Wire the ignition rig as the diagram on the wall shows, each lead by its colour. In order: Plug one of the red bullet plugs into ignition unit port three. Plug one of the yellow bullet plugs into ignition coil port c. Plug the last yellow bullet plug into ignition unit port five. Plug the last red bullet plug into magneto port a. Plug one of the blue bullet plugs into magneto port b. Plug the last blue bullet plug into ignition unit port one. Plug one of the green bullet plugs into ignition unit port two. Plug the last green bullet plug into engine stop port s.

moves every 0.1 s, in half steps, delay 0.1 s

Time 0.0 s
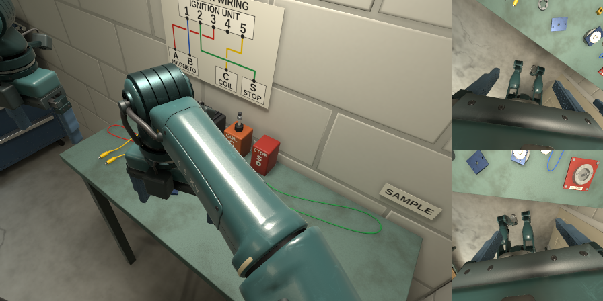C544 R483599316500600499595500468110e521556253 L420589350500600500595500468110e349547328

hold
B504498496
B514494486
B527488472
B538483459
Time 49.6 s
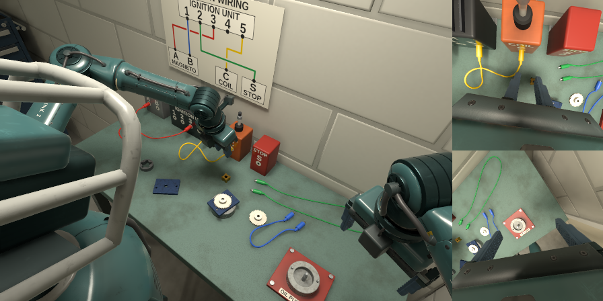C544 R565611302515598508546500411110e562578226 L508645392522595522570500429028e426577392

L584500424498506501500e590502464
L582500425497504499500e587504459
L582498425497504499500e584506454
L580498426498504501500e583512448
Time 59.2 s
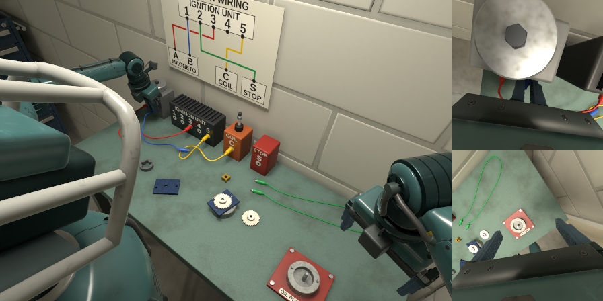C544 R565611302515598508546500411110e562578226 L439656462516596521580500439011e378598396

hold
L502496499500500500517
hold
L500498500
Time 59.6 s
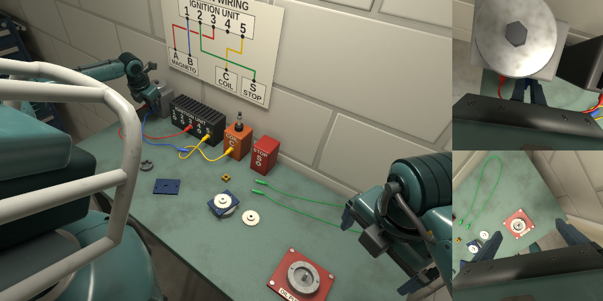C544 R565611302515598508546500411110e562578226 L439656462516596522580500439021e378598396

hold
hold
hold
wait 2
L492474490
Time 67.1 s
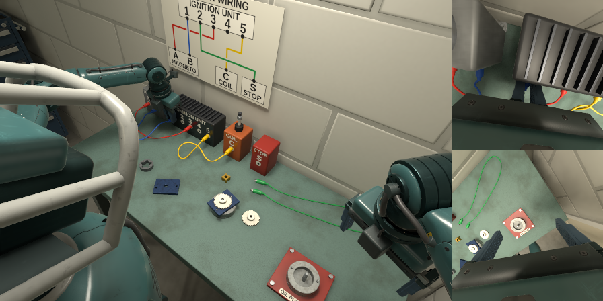C544 R565611302516598508546500411110e562578226 L457656448512598516579500439011e388596399

L499498498
L501498497
hold
hold
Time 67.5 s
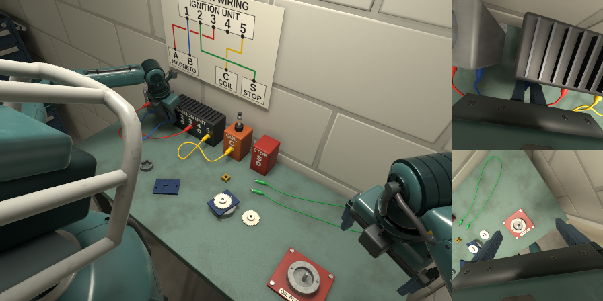C544 R565611302515598508546500411110e562578226 L457657448514597518580500439011e386596398

L502498499500500500517
L503498501
hold
hold
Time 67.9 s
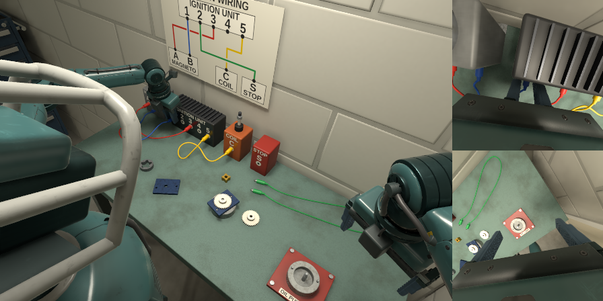C544 R565611302515598508546500411110e562578226 L457656448514597518580500439028e386596398

hold
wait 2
L492470489500500500508
L490442474498498501500e478474489
L510442447497486499500e492468493
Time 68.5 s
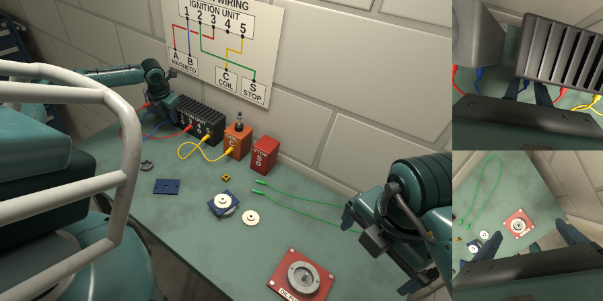C544 R565611302515598508546500411110e562578226 L456652447514597518580500440033e384593397

L537462422496474502500
L557480409495466503500
L565494407492464502500
L569500405492462502500e562474505
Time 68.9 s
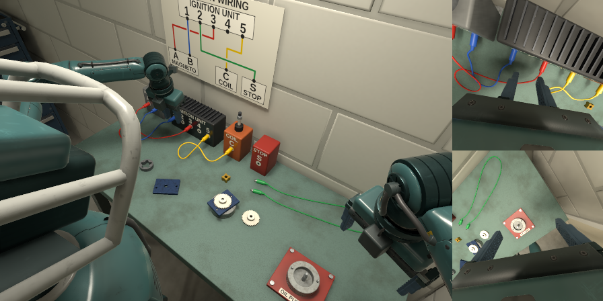C544 R565611302515598508546500411110e562578226 L465645430509598518590500457036e390588398

L571502404492460502500
L571500404494460501500
L569500405493462499500
L571500404493462499500e580482492
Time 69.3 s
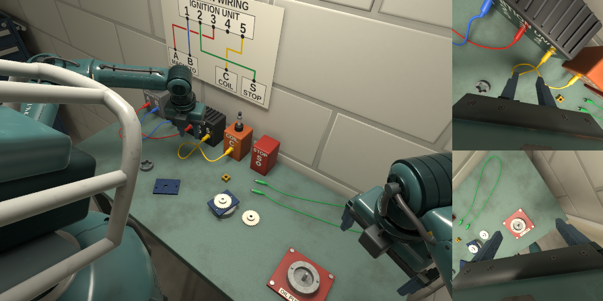C544 R565611302515598508546500411110e562578226 L480645409502599515599500485036e406584398

L571500404491462500500e584482486
L571500404492462498500e583486482
L569500405492460498500e581490478
L571500404492460498500e583490473
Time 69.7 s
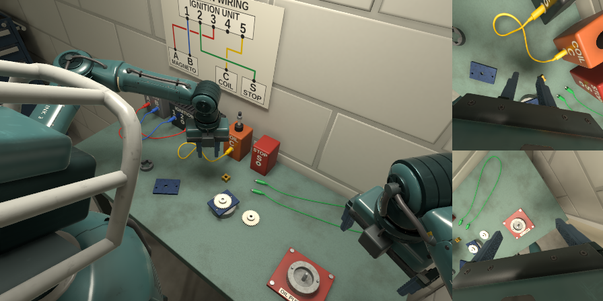C544 R565611302515598508546500411110e562578226 L495645387498600510599500514036e425580394

L571500404494462497500e580492467
L571500404494462497500e579494461
L571500404494462497500
L567510411493462495500
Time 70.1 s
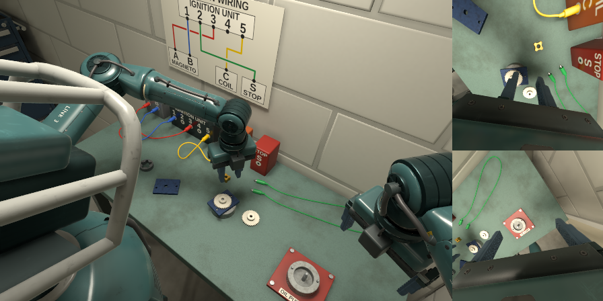C544 R565611302515598508546500411110e562578226 L510645366498600504591500543036e443579385

L560524422493462495500
L538542452495468496500
L514554481496476497500
L503538496
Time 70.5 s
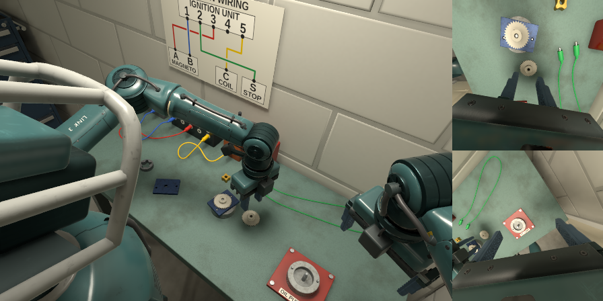C544 R565611302515598508546500411110e562578226 L521651352499600500577500564036e453584380

hold
hold
hold
L499500503
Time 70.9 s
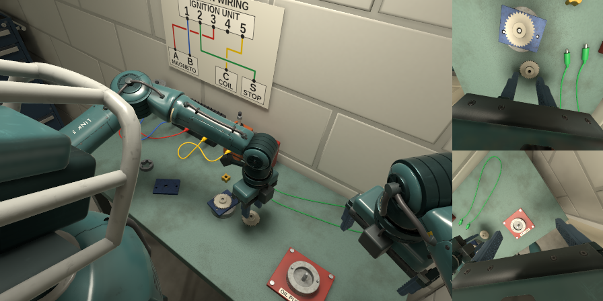C544 R565611302515598508546500411110e562578226 L521655352500600499575501567036e453585380

Le499492498
hold
hold
L503516501502498499500
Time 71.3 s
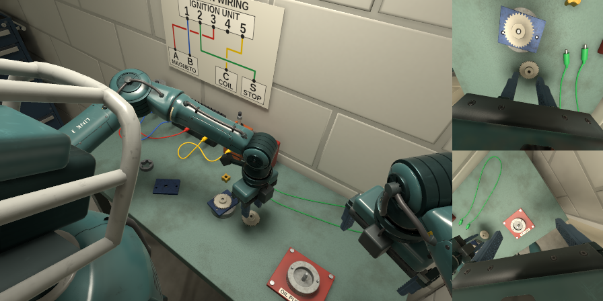C544 R565611302515598508546500411110e562578226 L521655352500600499575501566036e453584380

L505532504
L504540503
L501536502
L501526502
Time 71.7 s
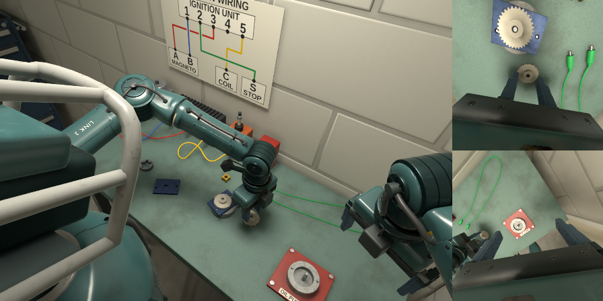C544 R565611302515598508546500411110e562578226 L522662353500600500574500567036e454588380

L501514502
L500506500
hold
hold
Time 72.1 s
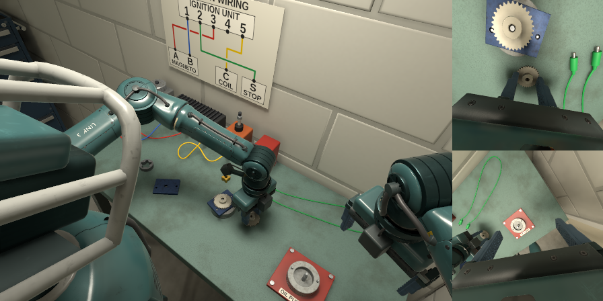C544 R565611302515598508546500411110e562578226 L522664353500600500574500567036e455589380

hold
L500500500500500500464
hold
hold
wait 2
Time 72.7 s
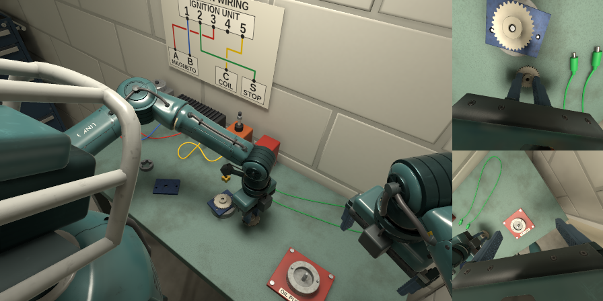C544 R565611302515598508546500411110e562578226 L522664353500600500574500567021e455589380

hold
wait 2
L504492498500504500500
L505484497500510500500
L509484495500520500500
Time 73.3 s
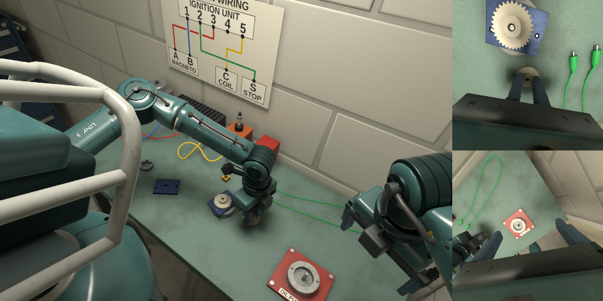C544 R565611302515598508546500411110e562578226 L522663352500600500576500564021e455588380

L512488493500528500500
L514496492501532502500
L515504494501534502500
L513510495500528500500
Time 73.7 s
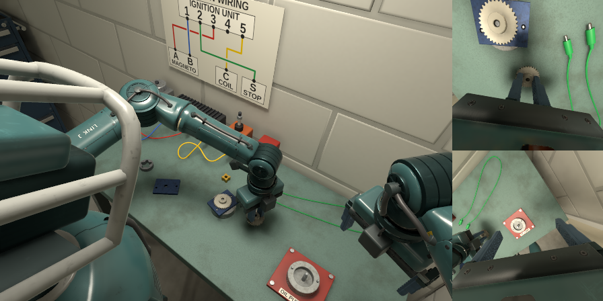C544 R565611302515598508546500411110e562578226 L525661351500600500589500545021e457590378

L509514495500520500500
L505512497500512500500
L502508499
Le501494497
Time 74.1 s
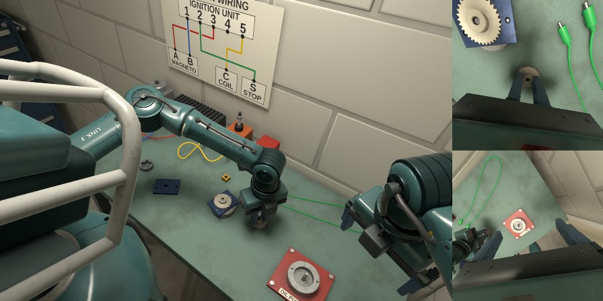C544 R565611302515598508546500411110e562578226 L527664350500600500593500536021e459592377

hold
hold
L500500500
L500500500500500500515
hold
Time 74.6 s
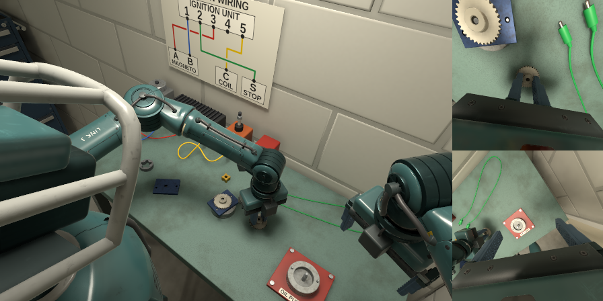C544 R565611302515598508546500411110e562578226 L526664350500600500593500536021e459591377

hold
hold
hold
hold
L500472500
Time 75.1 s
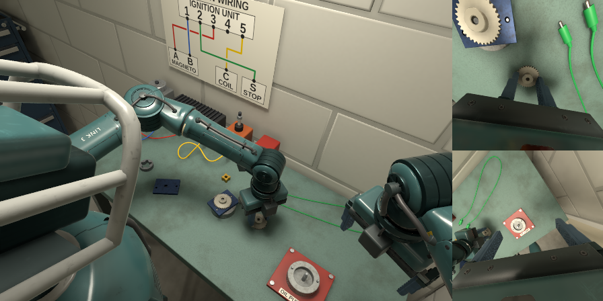C544 R565611302515598508546500411110e562578226 L526664350500600500593500536036e459591377

L499442503
L502424512503498501500
L506422528505496502500
L510442560512494505500
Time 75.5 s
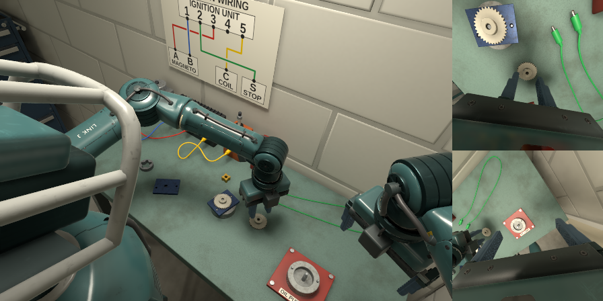C544 R565611302515598508546500411110e562578226 L527651352499600502593500537036e457584376

L516470592517492506500e510488485
L518490604521490509500e521500480
L518500604521490509500e526510477
L515522590518492508500
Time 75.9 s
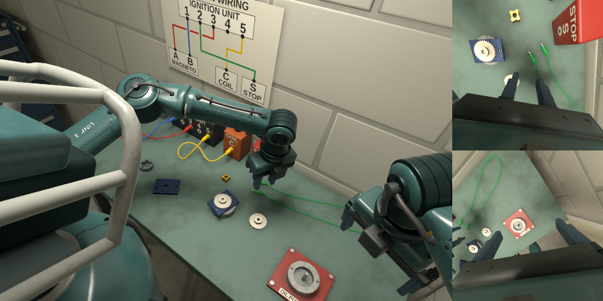C544 R565611302515598508546500411110e562578226 L530645372493599514590500543036e461584372

L512542571516494507500
L508554539509496504500
L503554514505498502500
L501534502
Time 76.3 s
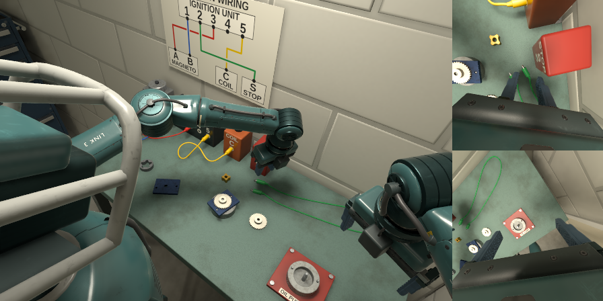C544 R565611302515598508546500411110e562578226 L533654384488597522589500546036e465592370

hold
hold
hold
L500500500
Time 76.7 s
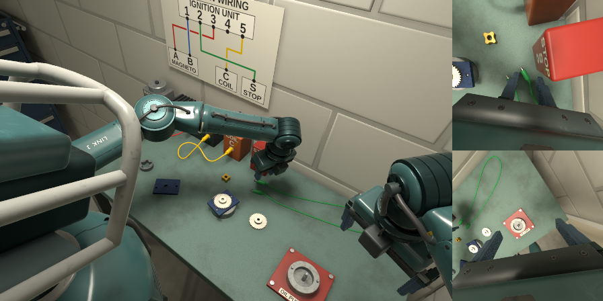C544 R565611302515598508546500411110e562578226 L533657384488597523589500546036e465593370

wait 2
L496516497500498500500
L494532497
L496538497
L499534498
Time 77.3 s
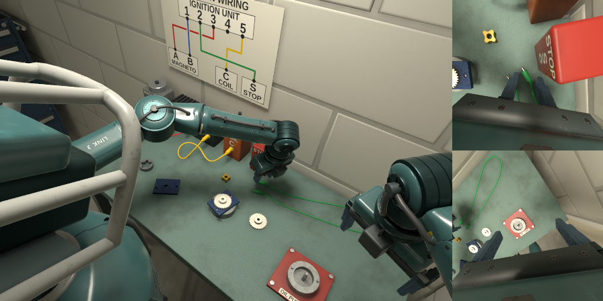C544 R565611302515598508546500411110e562578226 L532661384488597523588500547036e465595371

L500524500
L500514500
L500506500
hold
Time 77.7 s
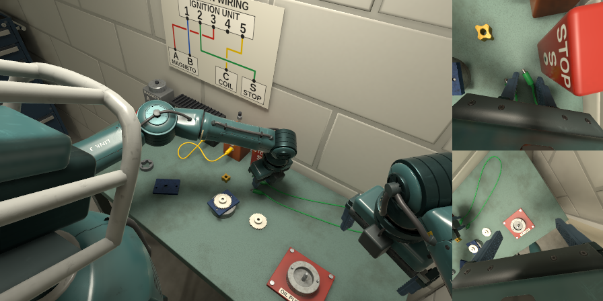C544 R565611302515598508546500411110e562578226 L532666384488597523588500547036e465597371

hold
L500502500500500500464
hold
hold
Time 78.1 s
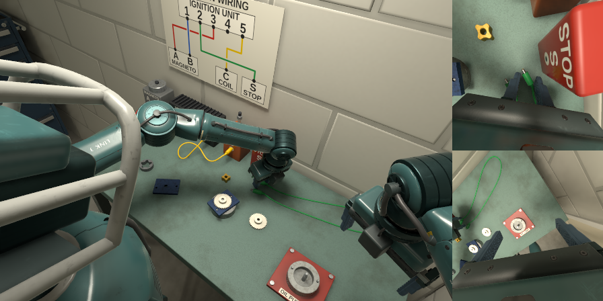C544 R565611302515598508546500411110e562578226 L532666384488597523588500547024e465597371

hold
hold
hold
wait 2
L500468500e497478499
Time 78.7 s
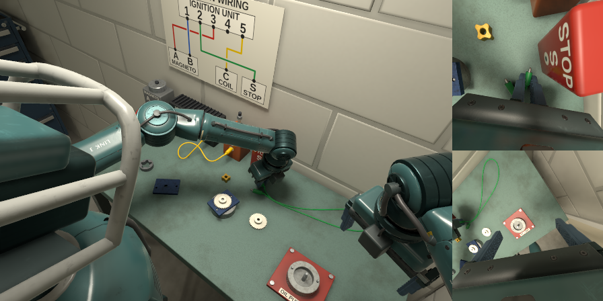C544 R565611302515598508546500411110e562578226 L532666384488597523588500547011e465597371

L500434500e496460497
L500408500e494450494
L500400500e494450489
L496390502e493448488
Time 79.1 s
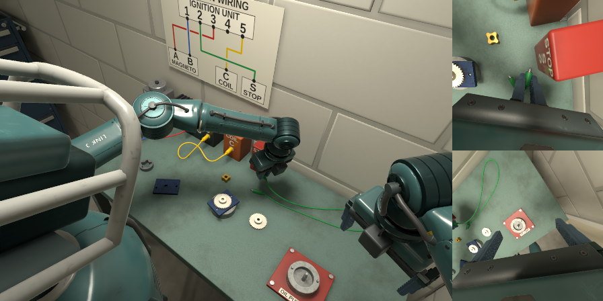C544 R565611302515598508546500411110e562578226 L532651384488597523588500547011e464587370

L491386505501504502500e491448487
L480390513500510500500e479446500
L466398521498514501500
L448410533498522501500
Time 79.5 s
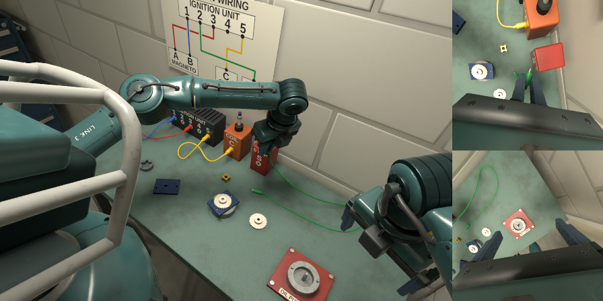C544 R565611302515598508546500411110e562578226 L529626386489597524591500542011e458575370

L435424543500528500500
L422440550501534502500
L415454553501538502500e403468549
L411468558500540500500e394478547
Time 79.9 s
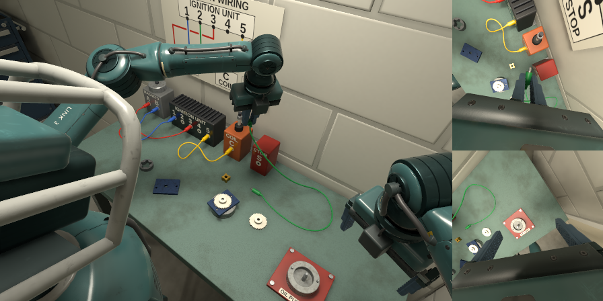C544 R565611302515598508546500411110e562578226 L514611396495596526598500520011e439567381

L408482557498540501500e393494545
L406496561499540503500e392508544
L406508561501540502500e390518537
L408522557500540500500e392530532
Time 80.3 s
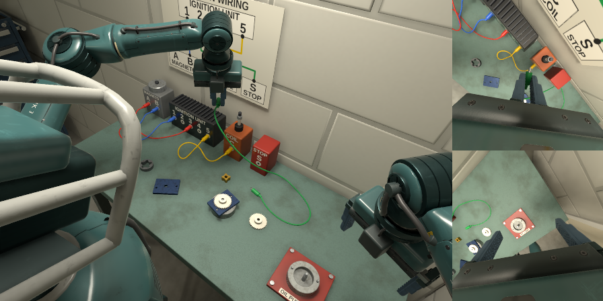C544 R565611302515598508546500411110e562578226 L493608409503597526599500489011e415568390

L410534556500540500500e395538526
L414544554501540502500
L415552553501538502500
L422562550499534503500
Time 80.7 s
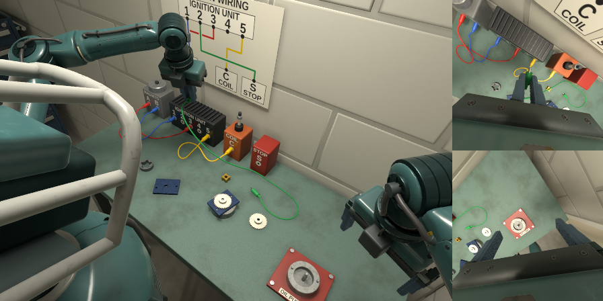C544 R565611302515598508546500411110e562578226 L474616421511596524591500459011e392577395

L430570547499532503500
L448586542501526502500e444544499
L465598535500518500500e463540500
L487602526500510500500e487538505
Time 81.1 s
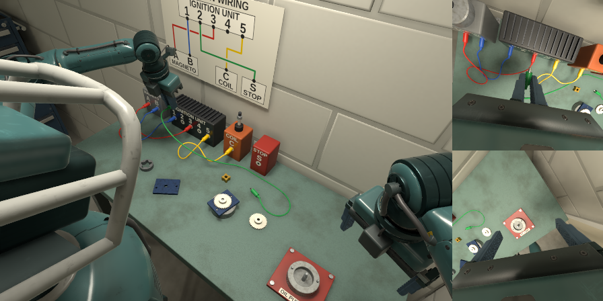C544 R565611302515598508546500411110e562578226 L460633431515597521581500441011e381588395

L502600517e502532508
L508584511
L507564508
L503536505
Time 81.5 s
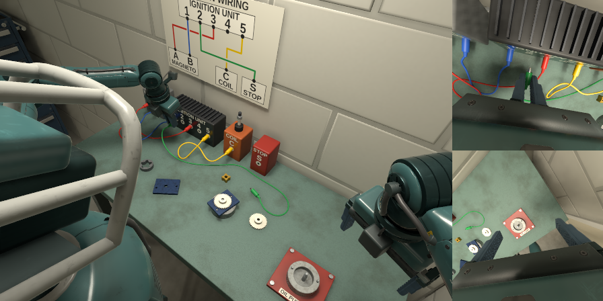C544 R565611302515598508546500411110e562578226 L460653434516597520579500438011e382594397

hold
L502500499
hold
L500500500
